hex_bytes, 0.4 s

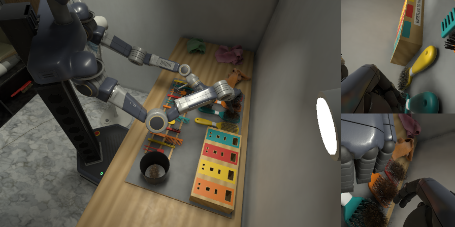R 354 751 671, 46 88 -14, 31 -1 95, 46, tips 15 16 125, 23 77 125, 7 78 126, -10 40 66, -22 39 59. L 248 793 699, 65 74 -16, -17 34 92, 0, tips 21 -44 80, 18 -48 125, 6 -44 74, -10 -40 66, -22 -38 60. Base. Camera 850, 3 78 63, 100 -4 0

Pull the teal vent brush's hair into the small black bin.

8217EF8768008008009D38028467FD8007C18058097A880480080080080080080081980B833800800800FFF800800800800800800800800800800800800800800800800800800
